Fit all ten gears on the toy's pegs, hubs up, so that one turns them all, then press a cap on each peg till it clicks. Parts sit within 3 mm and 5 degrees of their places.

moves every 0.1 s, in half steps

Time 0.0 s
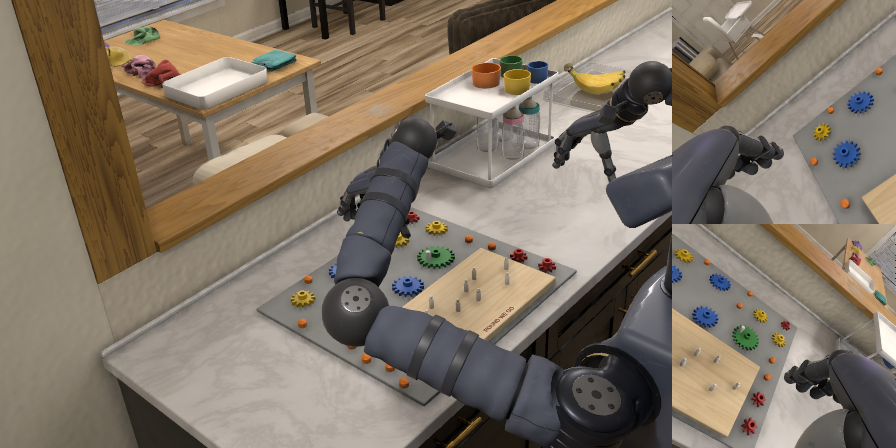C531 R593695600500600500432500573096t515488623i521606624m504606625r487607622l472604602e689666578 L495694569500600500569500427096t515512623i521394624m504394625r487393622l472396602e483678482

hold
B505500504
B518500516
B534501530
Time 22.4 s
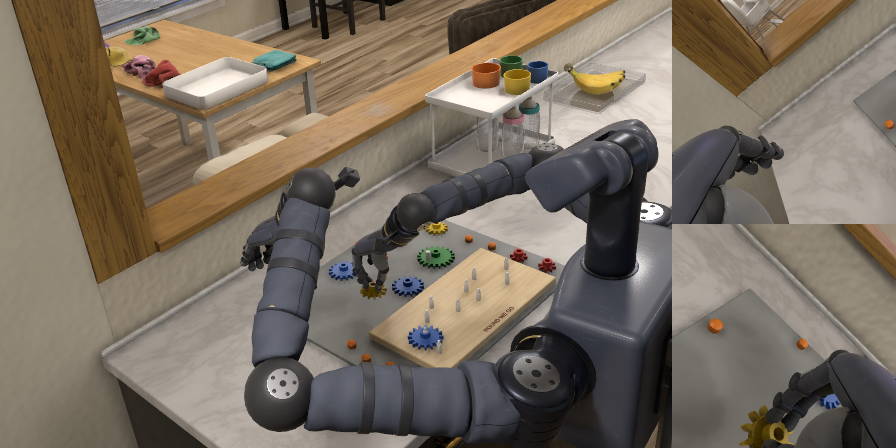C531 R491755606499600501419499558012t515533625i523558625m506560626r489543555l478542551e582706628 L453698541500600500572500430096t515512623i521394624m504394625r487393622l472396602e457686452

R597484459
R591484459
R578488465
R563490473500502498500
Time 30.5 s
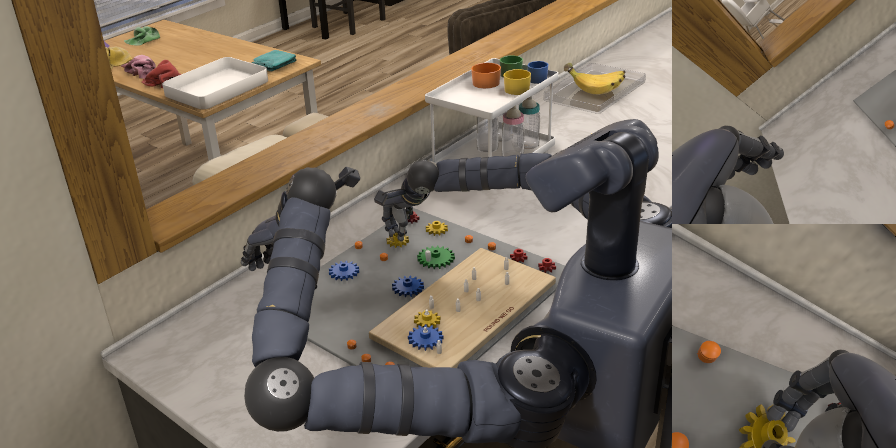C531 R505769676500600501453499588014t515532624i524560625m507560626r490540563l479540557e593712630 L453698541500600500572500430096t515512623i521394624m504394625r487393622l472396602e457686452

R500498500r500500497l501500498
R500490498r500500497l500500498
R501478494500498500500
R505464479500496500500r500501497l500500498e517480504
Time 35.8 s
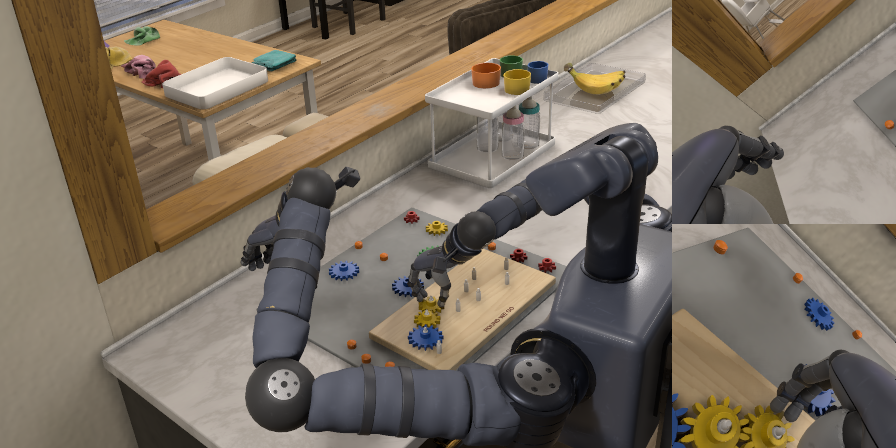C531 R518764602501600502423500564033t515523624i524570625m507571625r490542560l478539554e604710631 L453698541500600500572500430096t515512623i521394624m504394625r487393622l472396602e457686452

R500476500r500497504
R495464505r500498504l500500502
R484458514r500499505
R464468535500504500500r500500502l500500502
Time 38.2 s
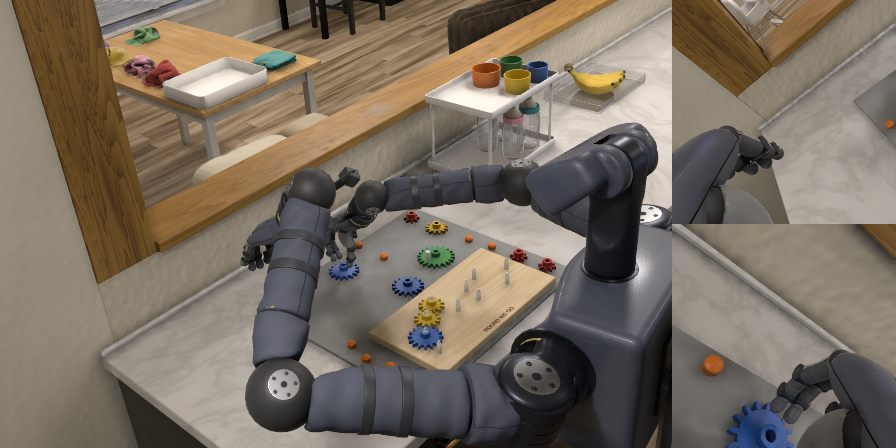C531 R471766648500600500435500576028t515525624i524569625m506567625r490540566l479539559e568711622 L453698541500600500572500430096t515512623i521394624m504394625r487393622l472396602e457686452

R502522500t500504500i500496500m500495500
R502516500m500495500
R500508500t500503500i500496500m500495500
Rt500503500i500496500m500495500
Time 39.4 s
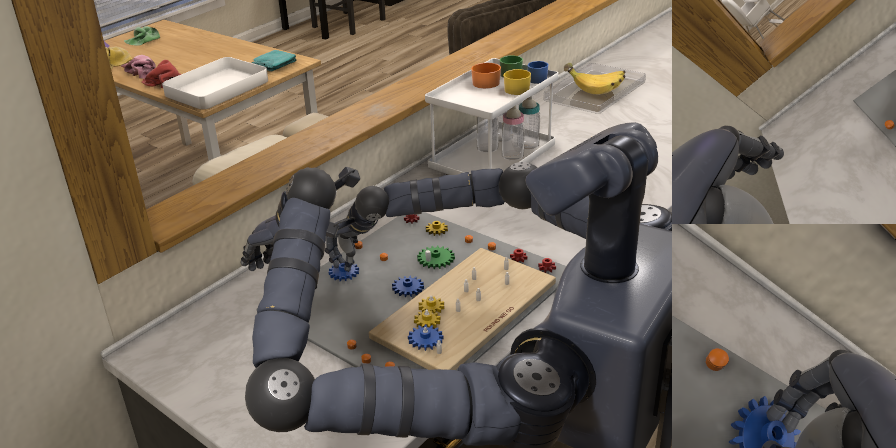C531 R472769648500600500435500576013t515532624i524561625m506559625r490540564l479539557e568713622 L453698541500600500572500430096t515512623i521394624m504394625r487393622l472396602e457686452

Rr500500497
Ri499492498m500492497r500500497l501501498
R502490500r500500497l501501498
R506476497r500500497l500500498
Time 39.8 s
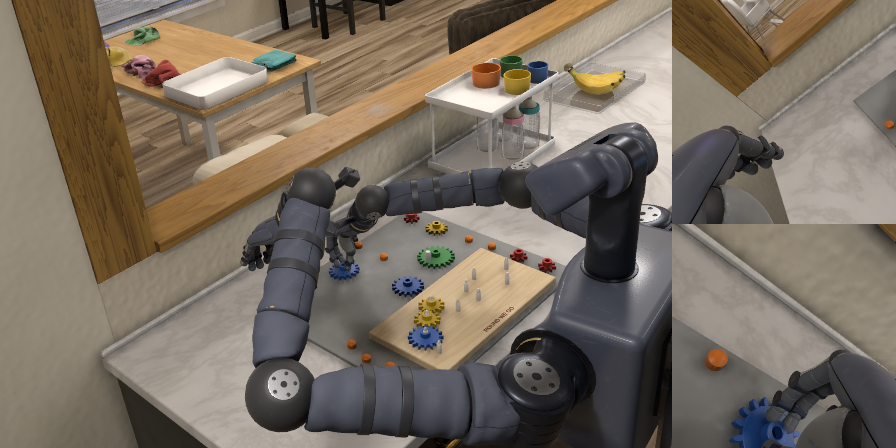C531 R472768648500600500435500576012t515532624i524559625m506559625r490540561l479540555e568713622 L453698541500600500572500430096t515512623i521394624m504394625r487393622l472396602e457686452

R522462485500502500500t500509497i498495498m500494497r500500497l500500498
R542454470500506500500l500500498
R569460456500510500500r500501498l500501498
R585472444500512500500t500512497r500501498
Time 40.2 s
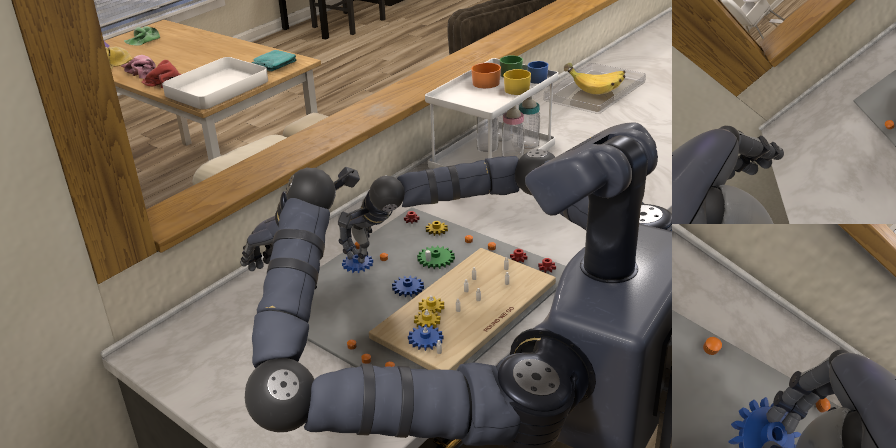C531 R482760641500600501439499579013t515531624i523559625m506558625r490540558l479540552e577708626 L453698541500600500572500430096t515512623i521394624m504394625r487393622l472396602e457686452

R592482437498512500500t500514496i499494498m499494497l500501499
R592484437498512498500t500516496m499493497r500501499l500501499
R592484437498514498500
R594484435500514498500t500515496r500501499
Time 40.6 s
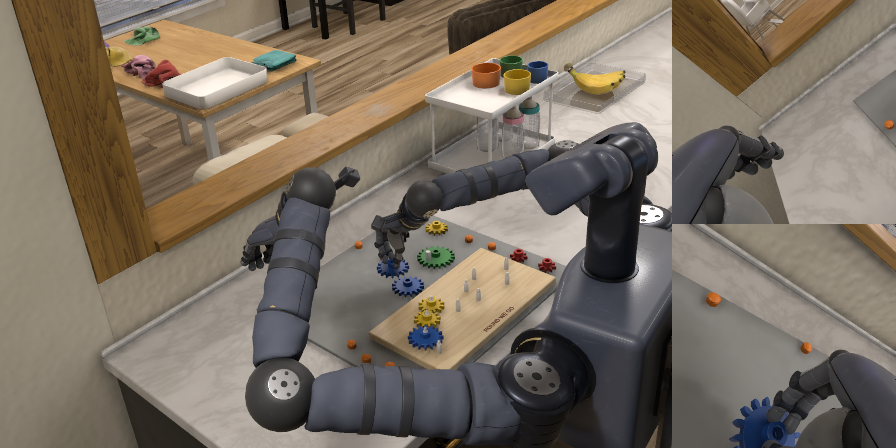C531 R502756627499600500447499585012t515532624i523559625m506559625r490541557l478542551e592707630 L453698541500600500572500430096t515512623i521394624m504394625r487393622l472396602e457686452

R594484435500514498500i499493498r499501499
R594484437498514498500
R593486439498512498500
R587486440500510498500
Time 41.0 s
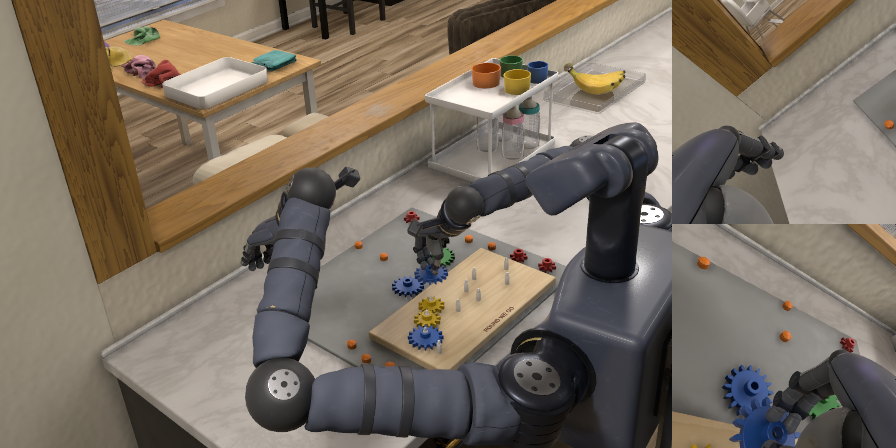C531 R522753614499600501455499589012t515532624i524559625m506559625r490542556l478542551e603706631 L453698541500600500572500430096t515512623i521394624m504394625r487393622l472396602e457686452

R576488447500508498500
R561490458
R542494470498502498500
R526496482
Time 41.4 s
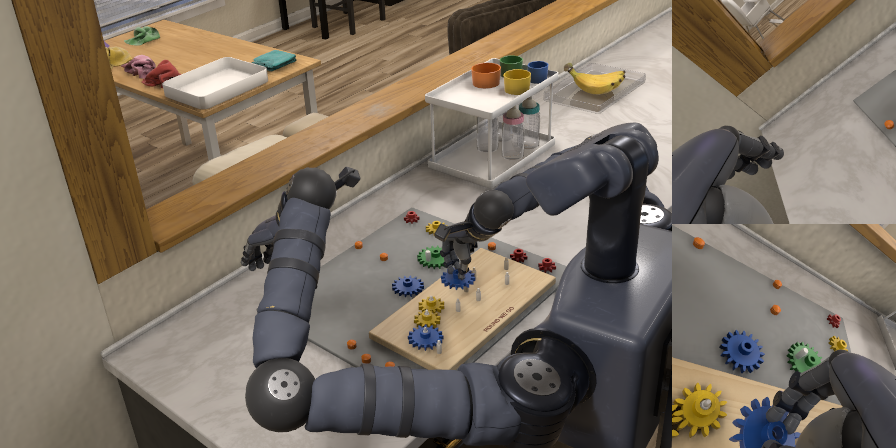C531 R533751606499600500458499591012t515532624i524559625m506559625r490542556l478542551e609705631 L453698541500600500572500430096t515512623i521394624m504394625r487393622l472396602e457686452

R511498492t499512496i499494498r500501499
Rt498509497i499495498m500494498
hold
R500500500t499510497i499496498r500501500
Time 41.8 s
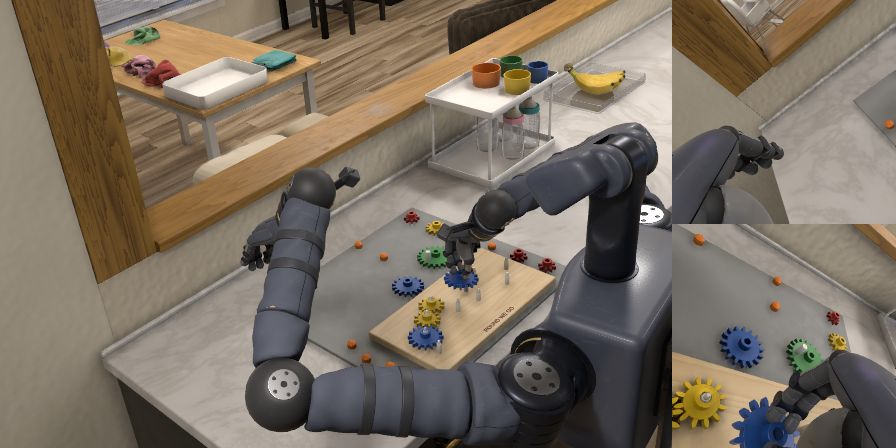C531 R534751606500600500458500591013t514531624i524559625m506559626r490543556l478542551e610705631 L453698541500600500572500430096t515512623i521394624m504394625r487393622l472396602e457686452

hold
hold
hold
R497502492500498500500
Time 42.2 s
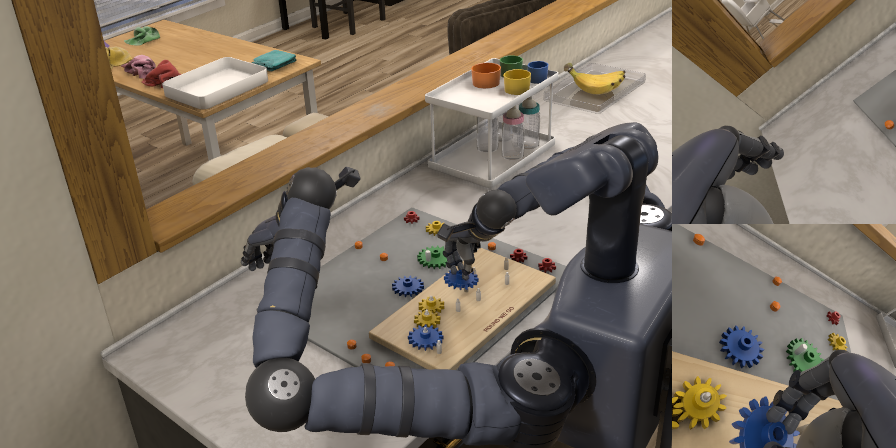C531 R534751605500600500458500591013t514531624i524559625m506559626r490543556l478542551e610705631 L453698541500600500572500430096t515512623i521394624m504394625r487393622l472396602e457686452

R493508481502496498500
R488516469504492497500
R485522464503490496500
R490524469503492496500
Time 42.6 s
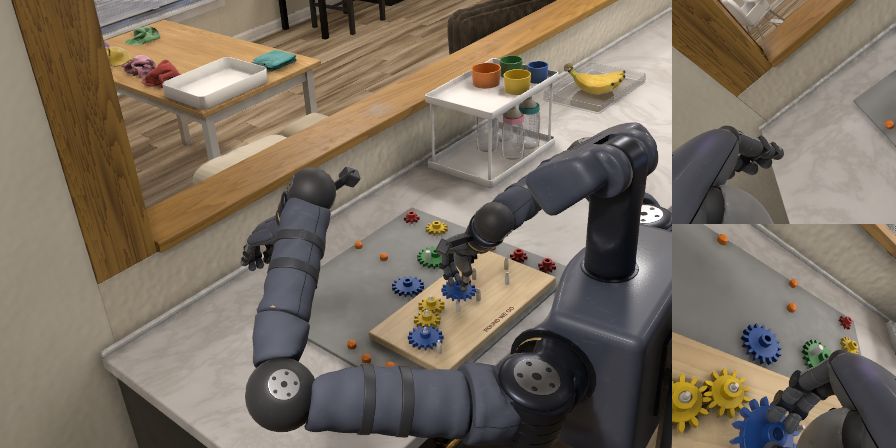C531 R532755599502600502453499588013t514531624i524559625m506559626r490543556l478542551e603707631 L453698541500600500572500430096t515512623i521394624m504394625r487393622l472396602e457686452

R494522483
R499518494500498500500
R500514500
R500514500
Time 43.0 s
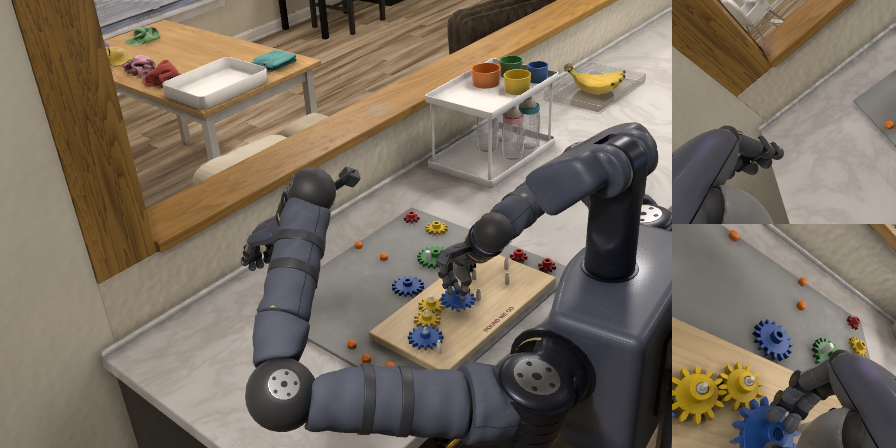C531 R531759598503600503451499587013t514531624i524559625m506559626r490543556l478542551e601709631 L453698541500600500572500430096t515512623i521394624m504394625r487393622l472396602e457686452

R500514500
R500518500
R500524500
R500522500
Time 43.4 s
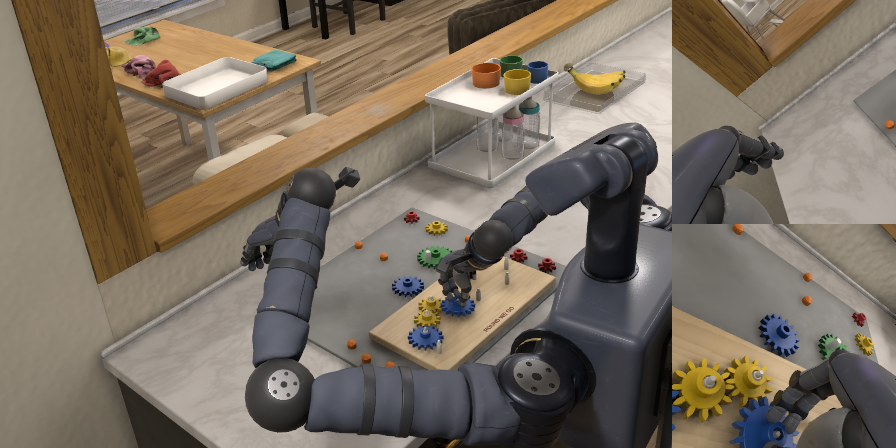C531 R531763598503600503451499587013t514531624i524559625m506559626r490543556l478542551e601711631 L453698541500600500572500430096t515512623i521394624m504394625r487393622l472396602e457686452

R500516500
R500510500
hold
Rt501511497i499496499m500493497
Rt501513496m500492496
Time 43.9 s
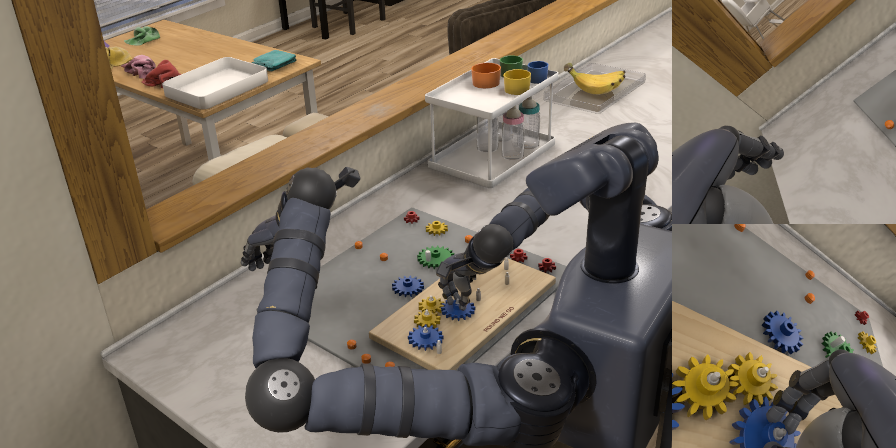C531 R531764598503600503451499587013t514531624i524559625m506559625r490543556l478542551e601712630 L453698541500600500572500430096t515512623i521394624m504394625r487393622l472396602e457686452

Rt501510497m500494497
R502500500t500503499i500499499m500498499
R500498500t500499500i500501500m500501500
R500498500t499498500i500502500m500502500
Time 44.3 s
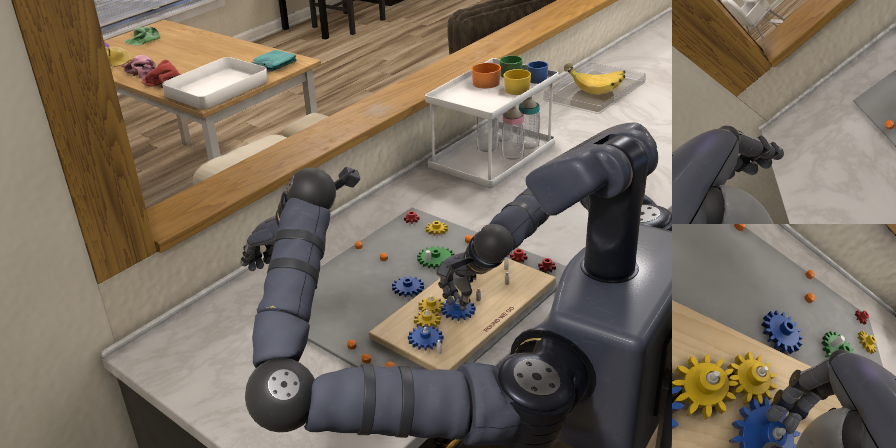C531 R531764598503600503451499587015t514530624i524560625m506559625r490543556l478542551e601712630 L453698541500600500572500430096t515512623i521394624m504394625r487393622l472396602e457686452

Rt499497500i500503500m500503500
Rt500496500i500504500m500504500
Rt501493500i500509500m500511500r500498504l500499504
Rt501495500i500508501r500499503l500499503
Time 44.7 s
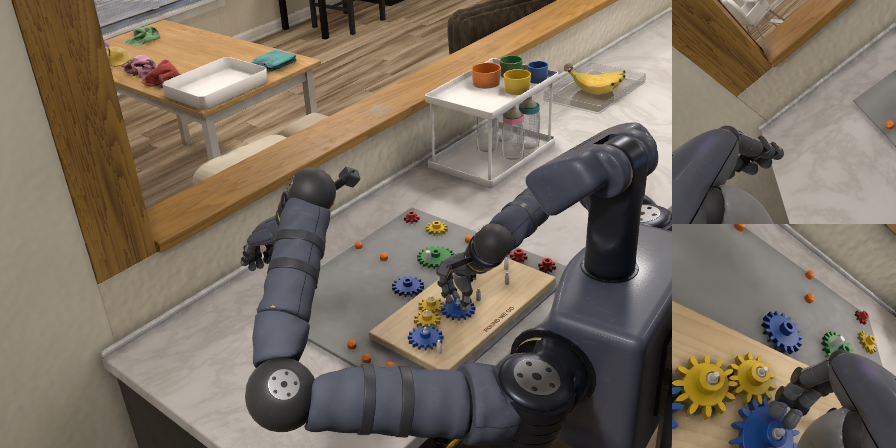C531 R531764598503600503451499587025t514525624i524565625m506565625r490542557l478541552e601712630 L453698541500600500572500430096t515512623i521394624m504394625r487393622l472396602e457686452

R500498500r500498506l501498506
R500490500r500499504l500499503
R500478502m501500500r500500504l500500503
R501464508r500500502l500500502
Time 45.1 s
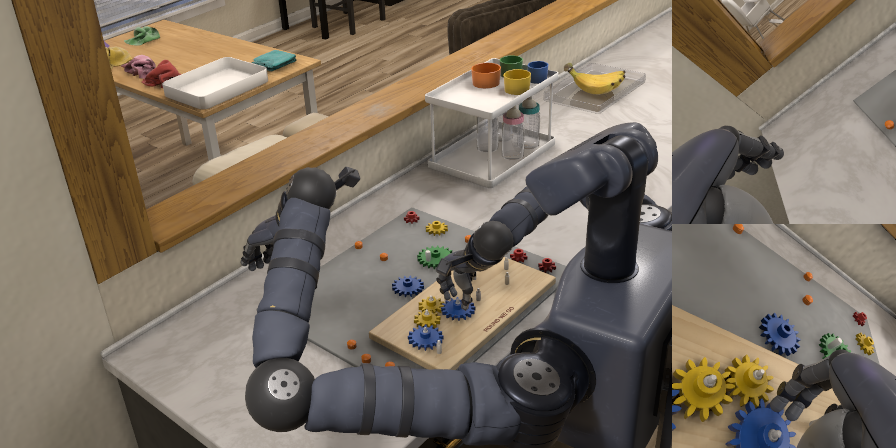C531 R531762598503600503451499587034t515522624i524571626m506572625r490541563l478540557e601711631 L453698541500600500572500430096t515512623i521394624m504394625r487393622l472396602e457686452

R501456520r500500502
R499466551500498500500r500500502l501500501
R499482579500496500500r500500502l501500501
R499498597500494500500
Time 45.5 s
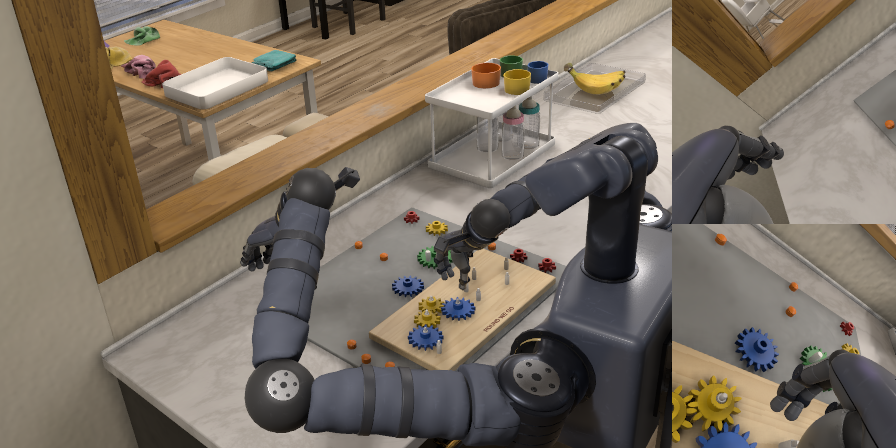C531 R531755608503600503450499587034t515522624i524571626m507571625r490541565l479540559e609707631 L453698541500600500572500430096t515512623i521394624m504394625r487393622l472396602e457686452

R498508605500492502500r500499501
R499512609498492502500
R499514609498492502500
R498514607500492502500
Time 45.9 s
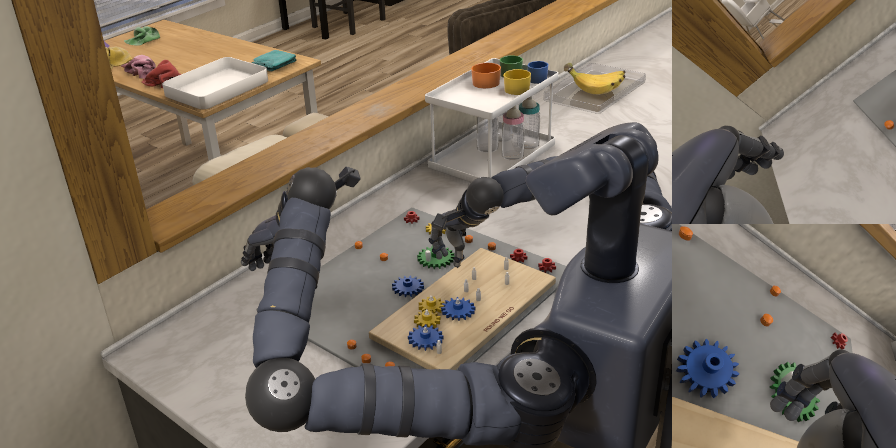C531 R530757631502600501445500584034t515522624i524571626m507571625r490540566l479539559e622706629 L453698541500600500572500430096t515512623i521394624m504394625r487393622l472396602e457686452

R498514607500492502500e522494495
R497514609498492502500
R497512609498492502500
R498514607500492502500
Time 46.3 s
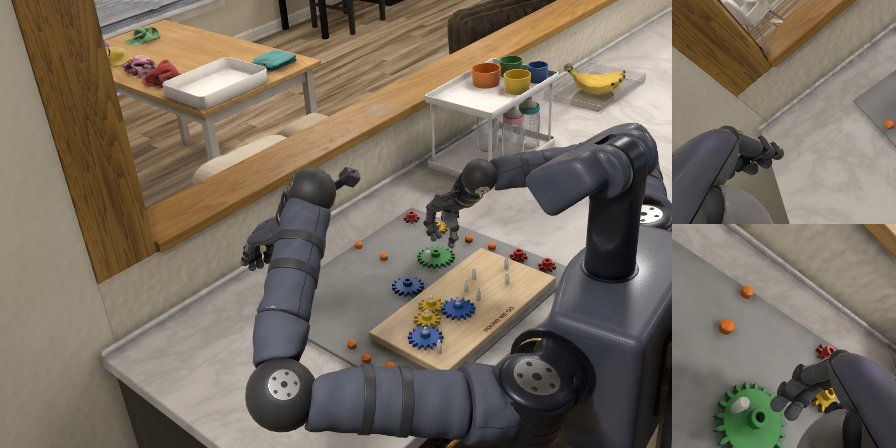C531 R530760654501600500440501580034t515522624i524571626m507571625r490540566l479539559e625706628 L453698541500600500572500430096t515512623i521394624m504394625r487393622l472396602e457686452

R498514607500492502500
R497514601500492502500
R496512591500494502500
R496510573
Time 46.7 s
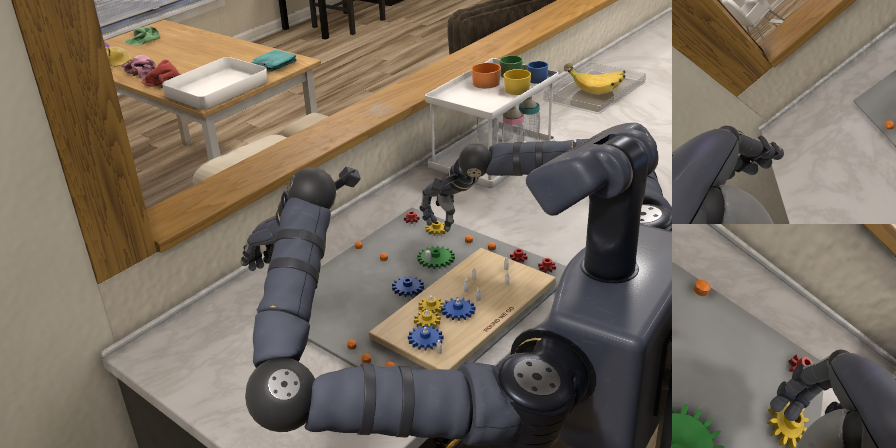C531 R530763676500600500436500577034t515522624i524571626m507571625r490540566l479539559e621707629 L453698541500600500572500430096t515512623i521394624m504394625r487393622l472396602e457686452

R498508557
R499504536
R499502522
R499500510
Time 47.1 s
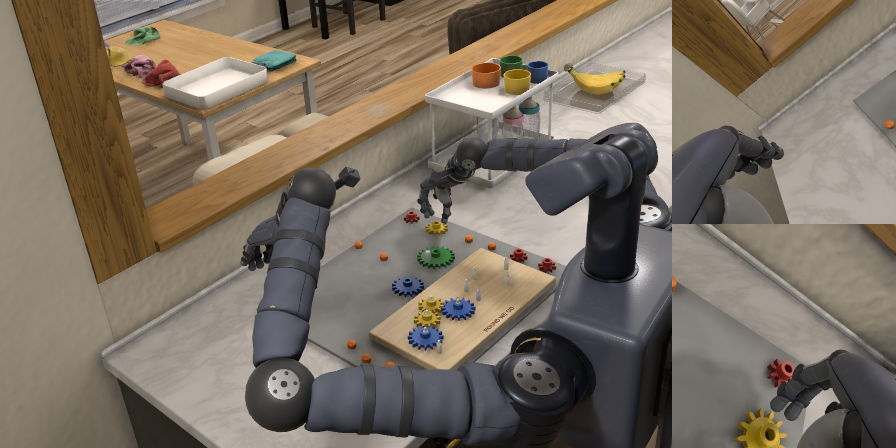C531 R529764685500600500436500576034t515522624i524571626m507571625r490540566l479539559e617708630 L453698541500600500572500430096t515512623i521394624m504394625r487393622l472396602e457686452

hold
hold
hold
hold
R500508500t500505500i500494500m500495500
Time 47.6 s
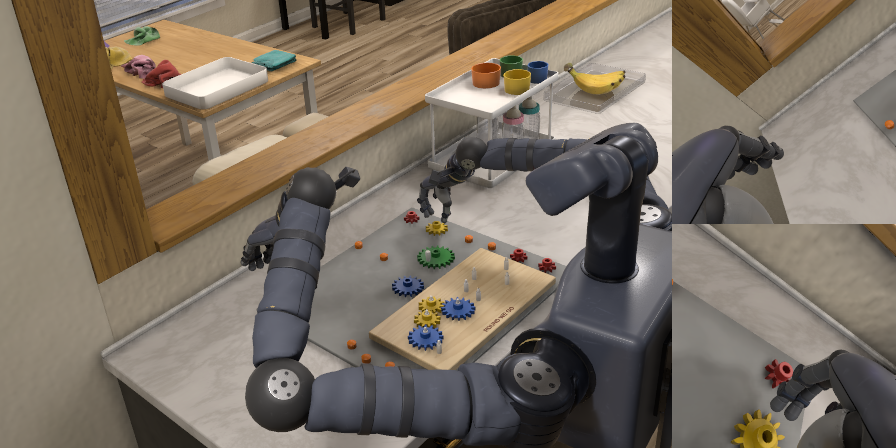C531 R529764685500600500436500577034t515522624i524571626m507571625r490540566l479539559e617708630 L453698541500600500572500430096t515512623i521394624m504394625r487393622l472396602e457686452

R500518500
R500522500i500494500m500495500
R500520500t500504500i500494500m500495500
R500516500t500504500i500494500m500495500
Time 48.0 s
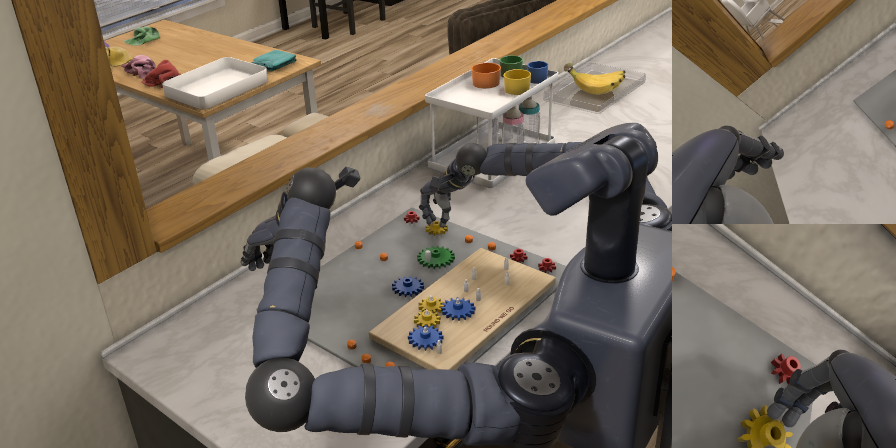C531 R529769685500600500436500577020t515528624i524562626m507564625r490540566l479539559e616709630 L453698541500600500572500430096t515512623i521394624m504394625r487393622l472396602e457686452

R500510500t500504500i500494500m500495500
Rt500504500i500494500m500495500
Rt501500500i500498500m500499500
Rt501506498i499497498m499497498r500500499
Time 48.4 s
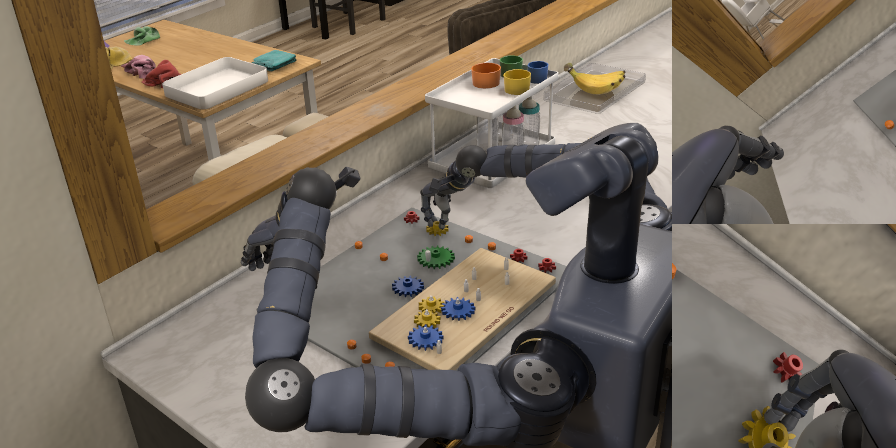C531 R529769685500600500436500577015t515529625i524558626m507561626r490540566l479539559e616710630 L453698541500600500572500430096t515512623i521394624m504394625r487393622l472396602e457686452

Rt501513496i498495497m499495497r500500497l500500497
Rt501516495i498493497m500494497
Rr500500497l501500497
Ri499492498m500494498r500500497l501501498
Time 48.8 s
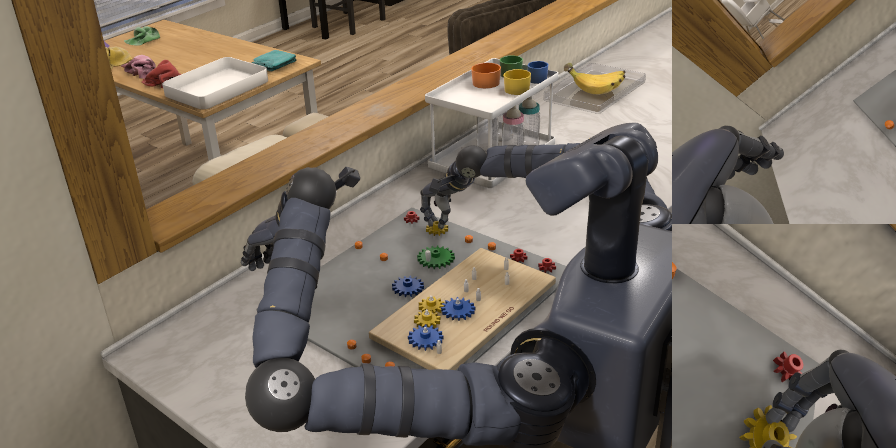C531 R529770685500600500436500577012t515532624i523558625m506560625r490540563l479540556e616710630 L453698541500600500572500430096t515512623i521394624m504394625r487393622l472396602e457686452

Rr500500497l501501498
R500498500r500500497l500500498
R500488500m500493497r500500497l500500498
R501476494500498500500
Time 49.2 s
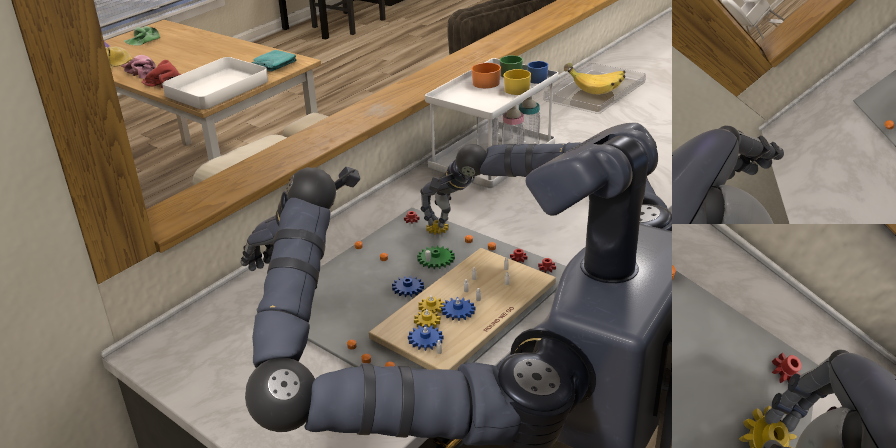C531 R529768685500600500436500577012t515532624i524557626m506560625r490540559l479540553e616709630 L453698541500600500572500430096t515512623i521394624m504394625r487393622l472396602e457686452

R502462473500494500500r500501498l500501498
R507456447500490500500
R513460419500484500500
R517470399500476500500r500501499l500501499
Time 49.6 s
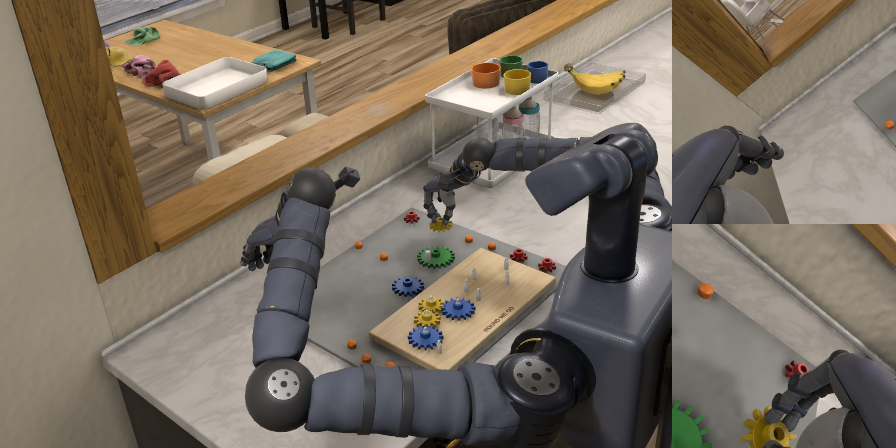C531 R531760672500600501429499570012t515532624i524557626m507560625r490541558l478541552e623707629 L453698541500600500572500430096t515512623i521394624m504394625r487393622l472396602e457686452

R518480391498472500500
R517486389498470498500
R515486389498470498500r499501499
R515486389498470500500
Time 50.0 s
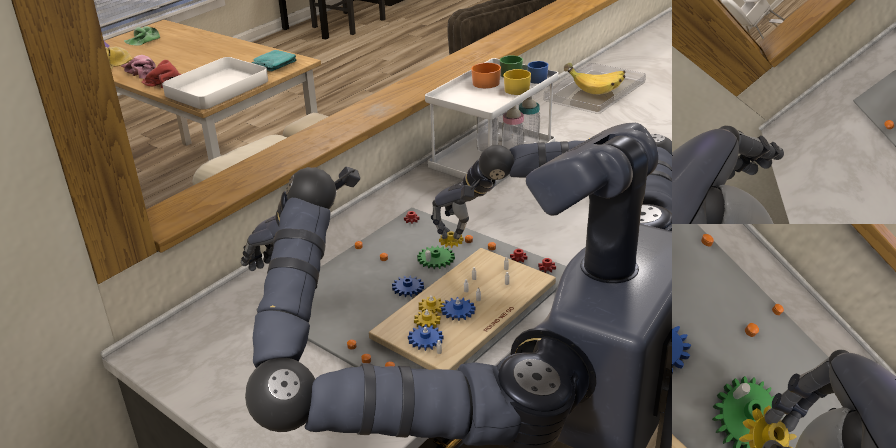C531 R535756649500600500415500553012t515532624i524557626m507560625r490542556l478542551e634705626 L453698541500600500572500430096t515512623i521394624m504394625r487393622l472396602e457686452

R517486389498470500500
R517486389500470500500
R518486391500472500500
R516486395498476498500
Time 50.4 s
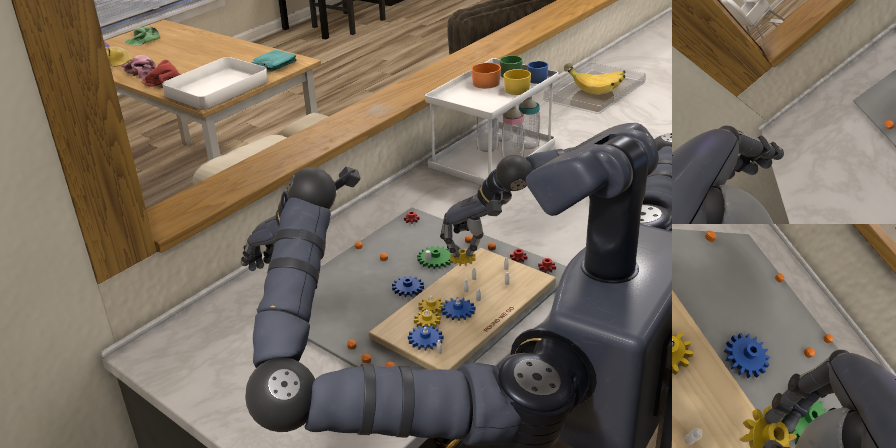C531 R538753626499600501406499535012t515532624i524557626m507560625r490542556l478542551e641704622 L453698541500600500572500430096t515512623i521394624m504394625r487393622l472396602e457686452

R512488408498484498500
R510490426
R507492451
R504496471
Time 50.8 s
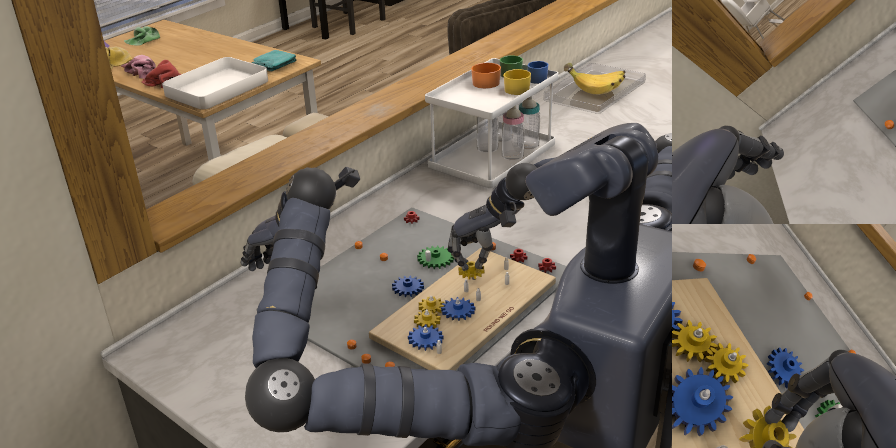C531 R540751612500600501405500530012t515532624i524557626m507560625r490542556l478542551e643704622 L453698541500600500572500430096t515512623i521394624m504394625r487393622l472396602e457686452

R500498486
hold
R500500500
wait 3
R500500500500498500500
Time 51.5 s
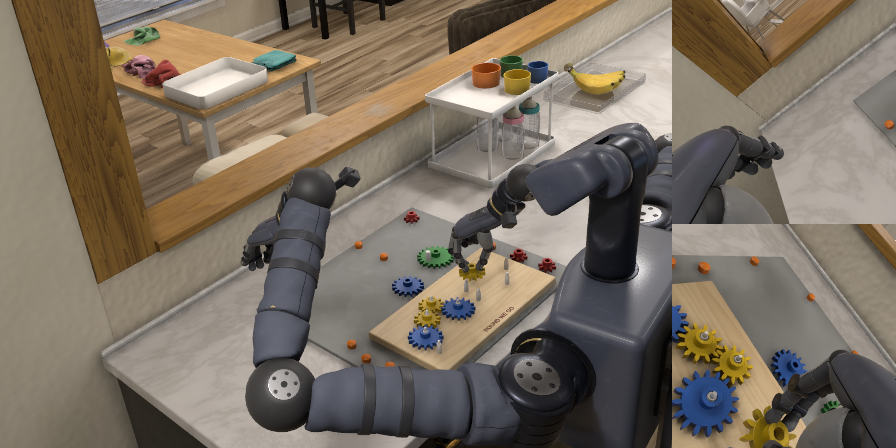C531 R540751610500600500405500530012t515532624i524557626m507560625r490542556l478542551e642704622 L453698541500600500572500430096t515512623i521394624m504394625r487393622l472396602e457686452

hold
hold
R503504494500502502500
R508508487
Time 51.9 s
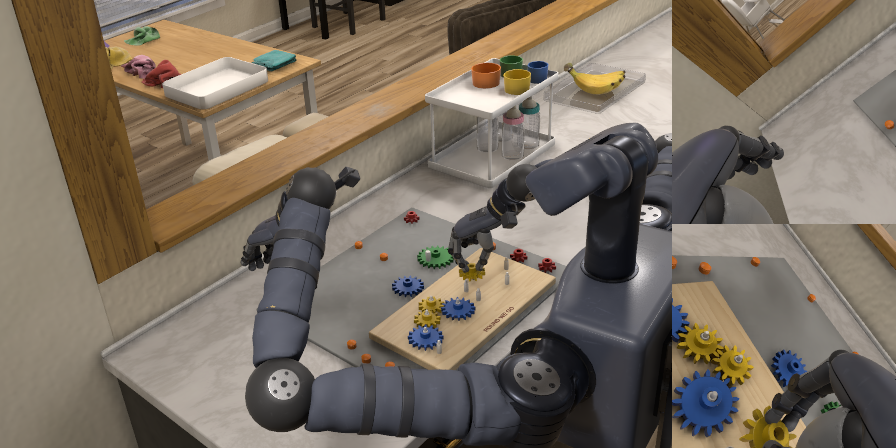C531 R541751610500600500405500530012t515532624i524557626m507560625r490542556l478542551e643704622 L453698541500600500572500430096t515512623i521394624m504394625r487393622l472396602e457686452

R511516478500502502500
R512524472501504504500
R509526481
R505522491
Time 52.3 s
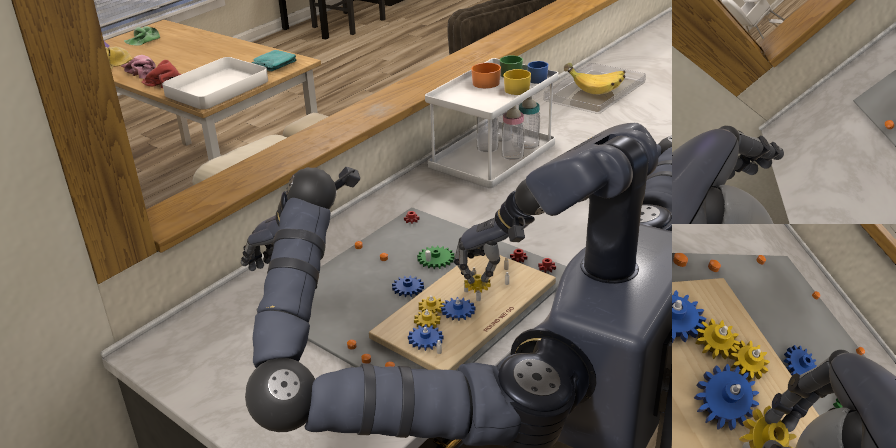C531 R543756606498600501405498532012t515532624i524557626m507560625r490542556l478542551e645704621 L453698541500600500572500430096t515512623i521394624m504394625r487393622l472396602e457686452

R502516498
R500514500
R500514500
R500516500
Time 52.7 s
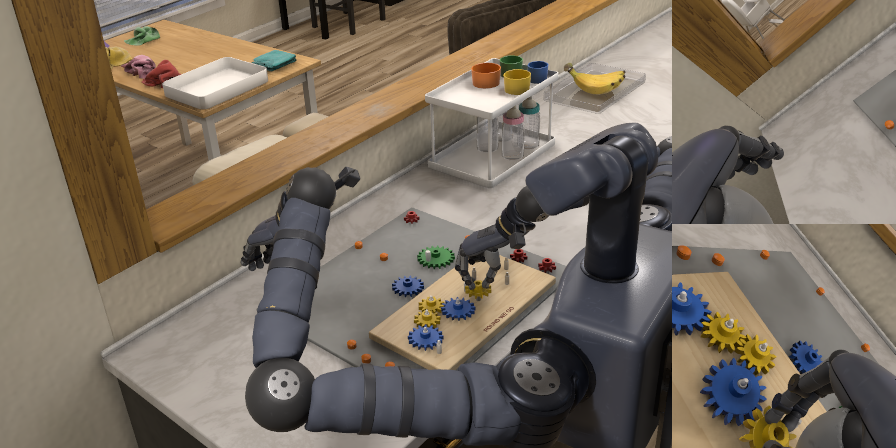C531 R543759605498600500405498532012t515532624i524557626m507560625r490542556l478542551e645705621 L453698541500600500572500430096t515512623i521394624m504394625r487393622l472396602e457686452

R500518500
R500522500
R500520500
R500516500
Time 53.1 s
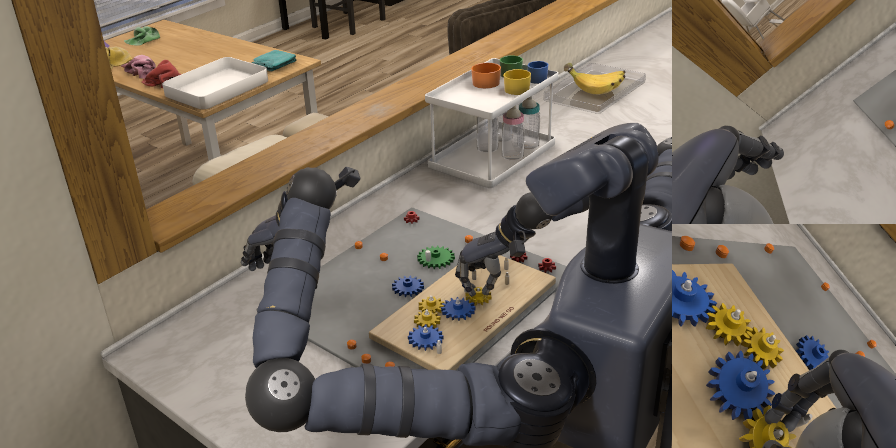C531 R543764605498600501405498532012t515532624i524557626m507560625r490542556l478542551e644706621 L453698541500600500572500430096t515512623i521394624m504394625r487393622l472396602e457686452

R500508500
hold
hold
Rt500507498i499496498m500497499
